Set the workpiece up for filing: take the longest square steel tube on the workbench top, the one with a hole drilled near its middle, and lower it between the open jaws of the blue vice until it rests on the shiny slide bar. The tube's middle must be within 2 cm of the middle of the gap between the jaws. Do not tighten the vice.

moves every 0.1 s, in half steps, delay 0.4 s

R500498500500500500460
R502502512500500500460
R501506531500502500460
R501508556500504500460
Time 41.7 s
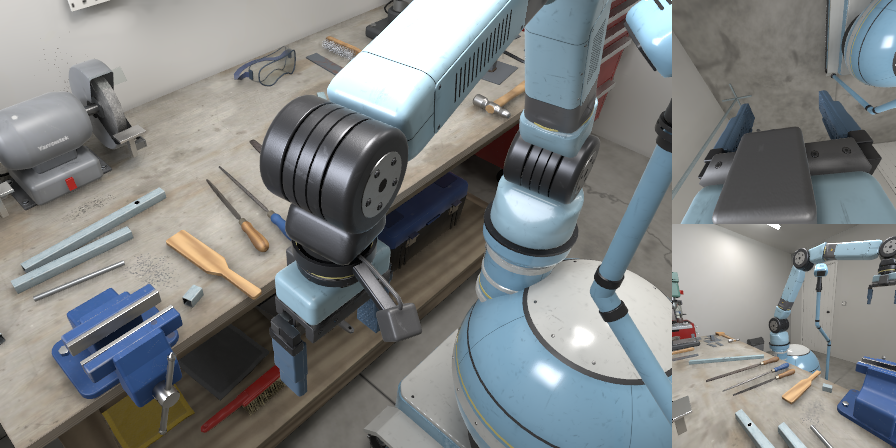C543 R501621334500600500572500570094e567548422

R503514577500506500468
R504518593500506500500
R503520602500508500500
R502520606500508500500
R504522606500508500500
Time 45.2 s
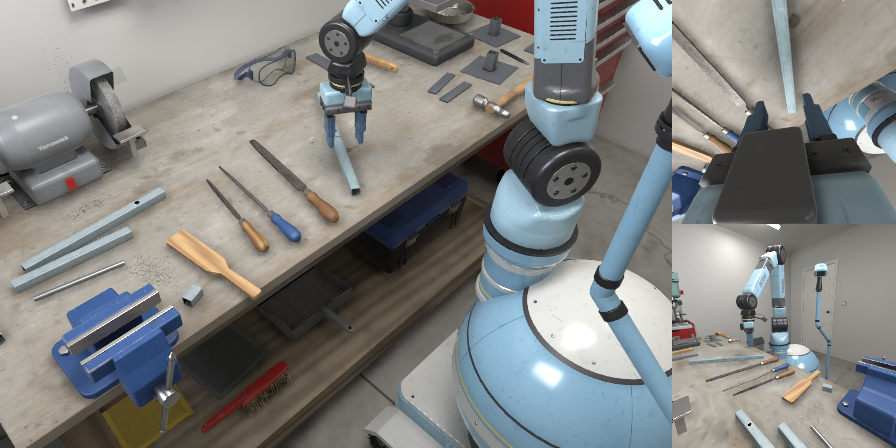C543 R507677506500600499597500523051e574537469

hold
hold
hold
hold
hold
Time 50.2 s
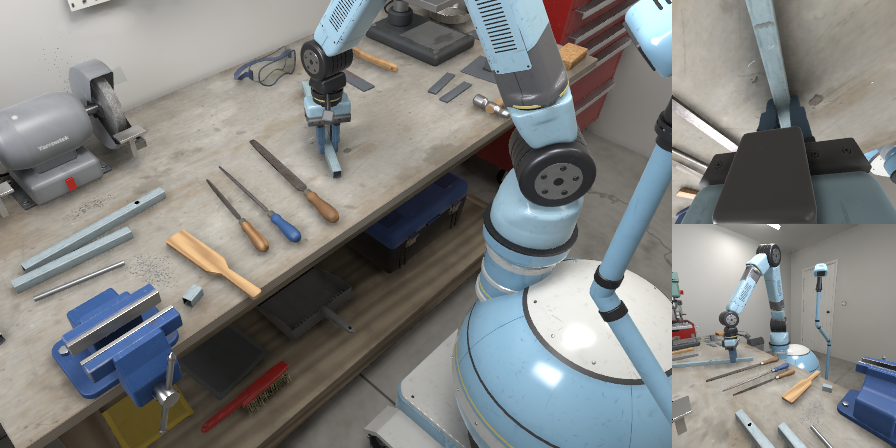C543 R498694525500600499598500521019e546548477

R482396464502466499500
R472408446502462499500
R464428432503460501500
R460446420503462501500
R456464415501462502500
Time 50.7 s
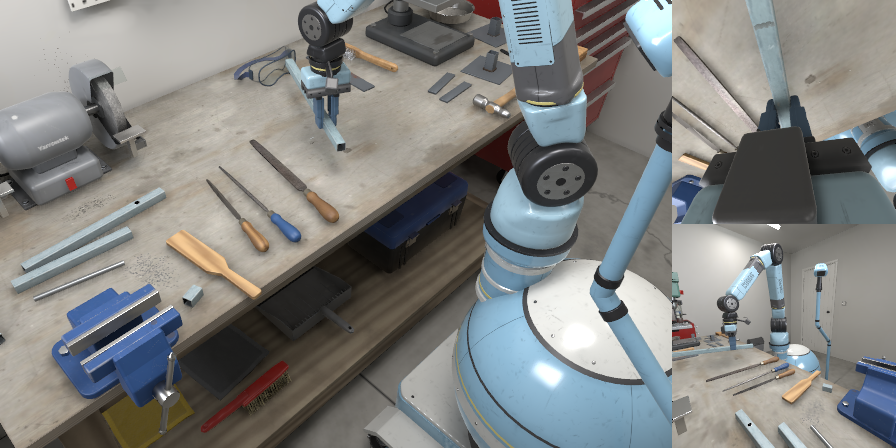C543 R495671521500600499592500538019e565540473

R456478415500460500500
R457484417500460500500e488504476
R457486417501462502500
R459486417501462502500
R460488420501462502500
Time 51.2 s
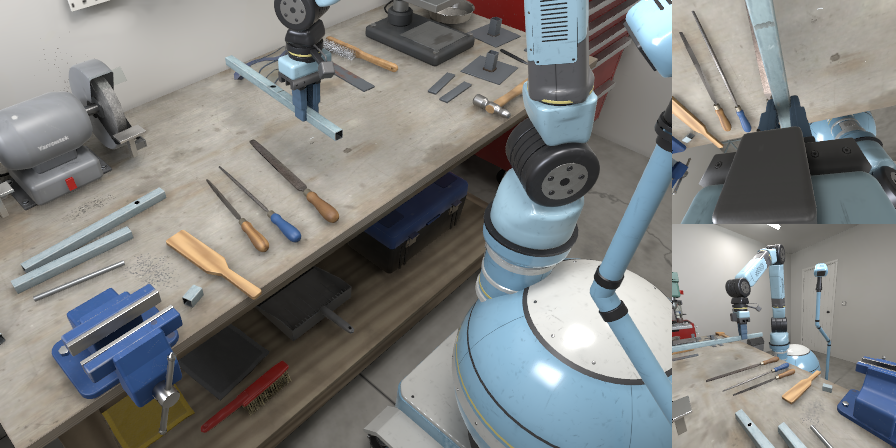C543 R485659500501600499572500569019e571538469

R457488419501462502500
R460488420501462502500
R460486420501462502500
R460486420501462502500
R459488423501462502500
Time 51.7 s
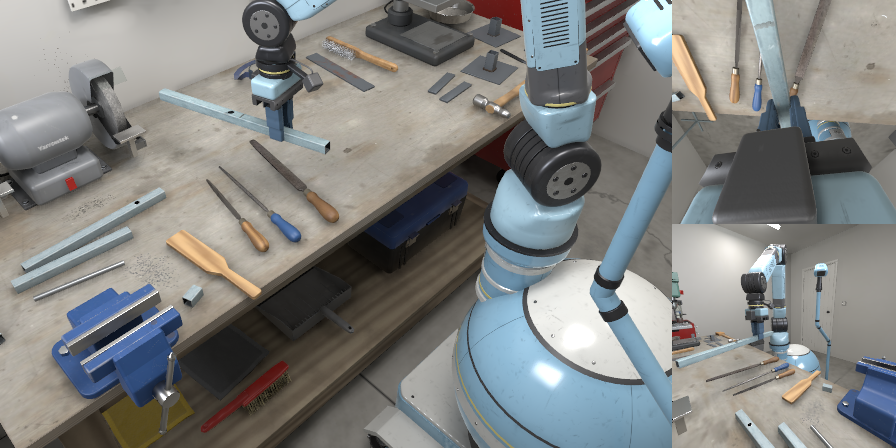C543 R473657479501600499543500590019e566540463

R460488420501462502500
R459486419499462503500
R457486417499462503500
R457486419499462503500e470516472
R456486415501460502500
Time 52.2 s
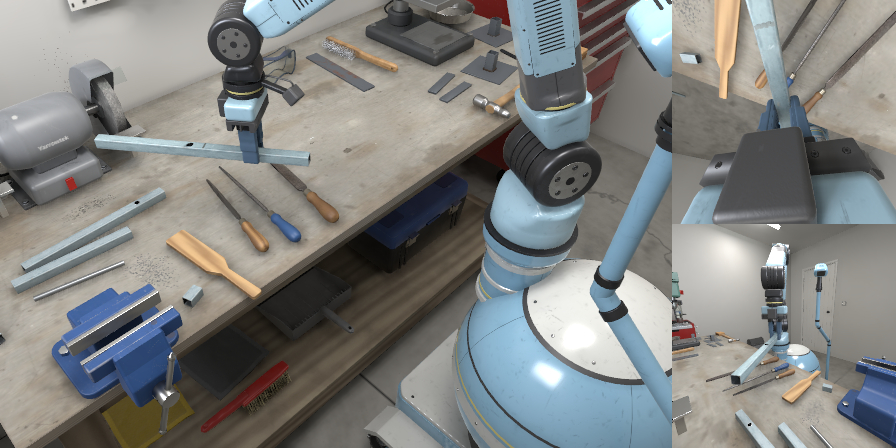C543 R463654458501600500509500600019e559542459

R455486411501460502500
R452486410499462504500
R453486406499462503500
R452484402499462503500
R451486406499466503500
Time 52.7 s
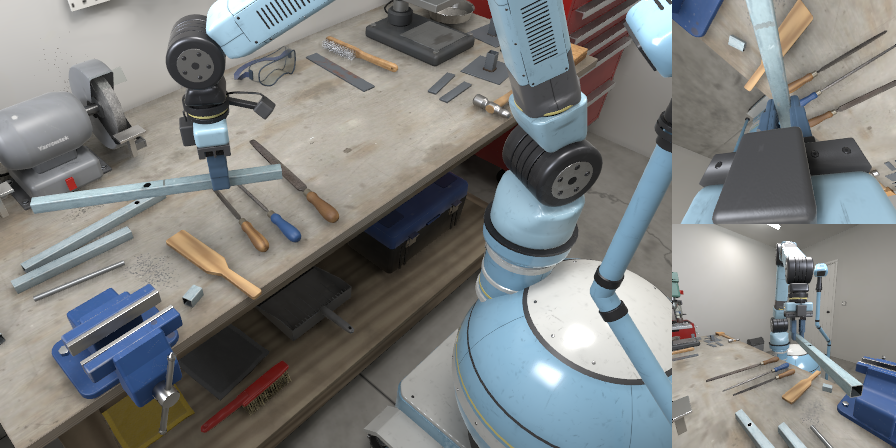C543 R451652436502600500472500596019e550547452

R459486419499472503500
R467490437499480503500
R477490455499486503500
R488492475
R496496489498498501500
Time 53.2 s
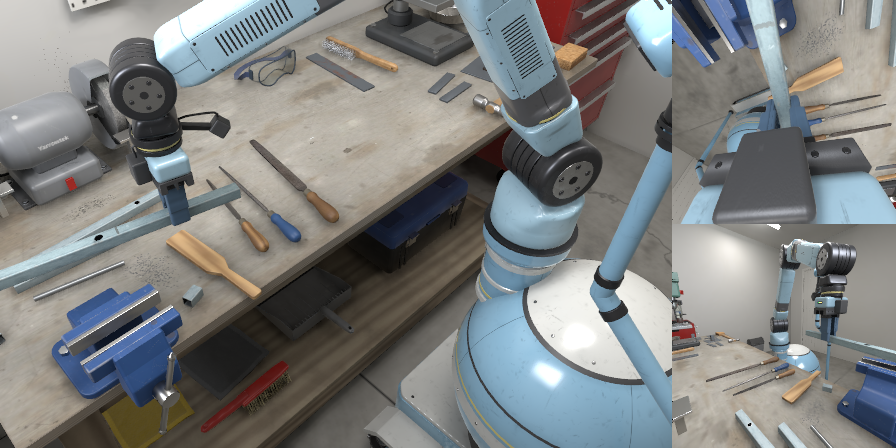C543 R438649412501600501443500582019e538554444

R499496498
R500496500499500503500
hold
hold
hold
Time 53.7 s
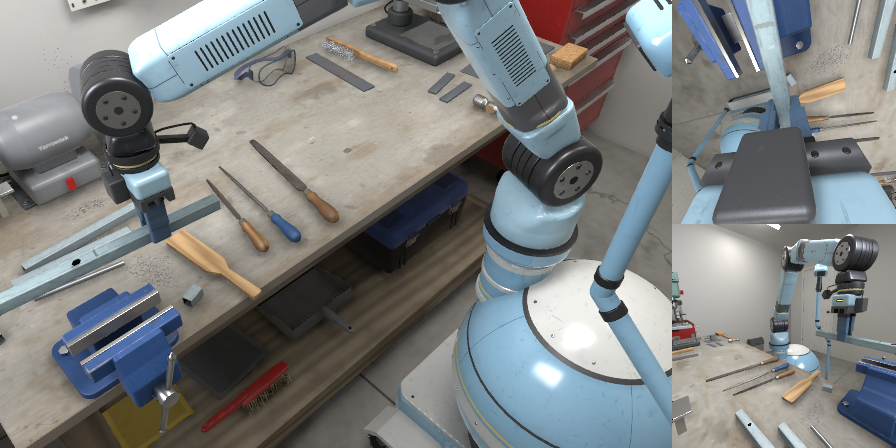C543 R435648406501600500437501578019e534557442

R508496487499496503500
R519500473499494503500
R528506457499490503500e513496481
R530518450498486501500
R530532455498488501500
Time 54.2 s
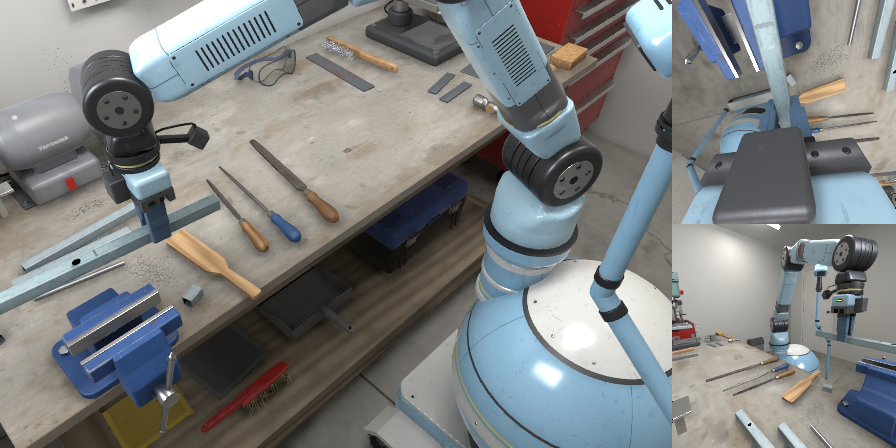C543 R436648405500600500437500577019e535557442

R520548471
R511558482499498503500
R504564492
R501564497
R500564500
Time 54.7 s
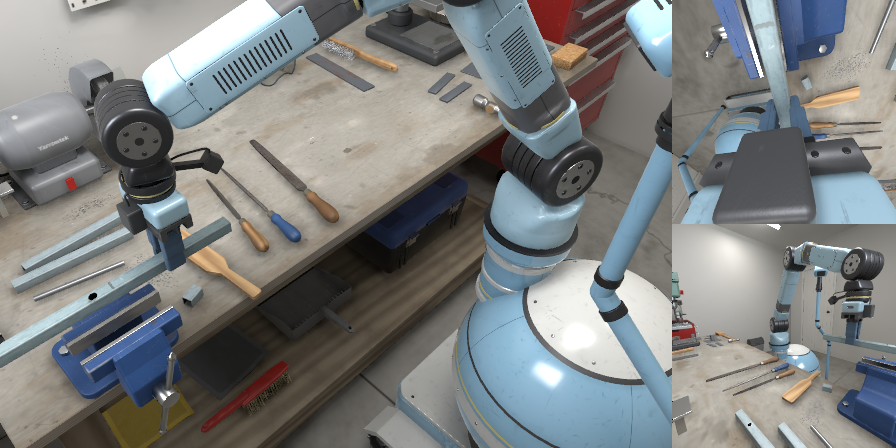C543 R442656395500600500430500572019e537557437

R502556499
R502544499
R500534500
R500524500
R500514500
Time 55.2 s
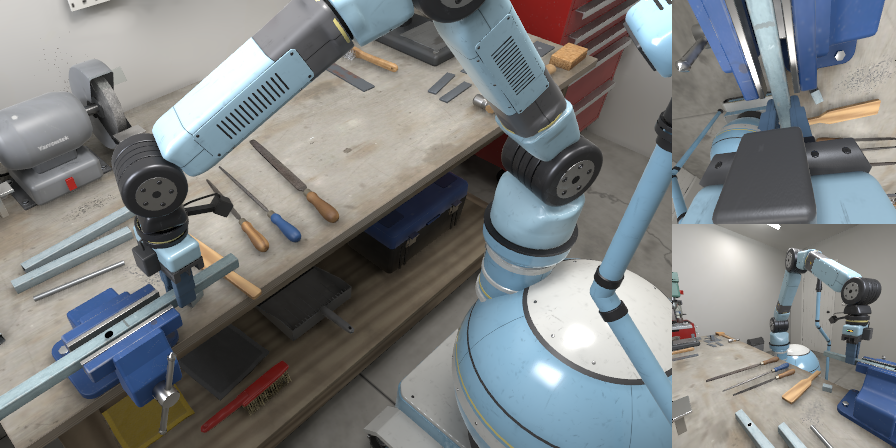C543 R443673394500600500430500571019e532561435

R500506500
R500500500
hold
R501496497500500500500
hold
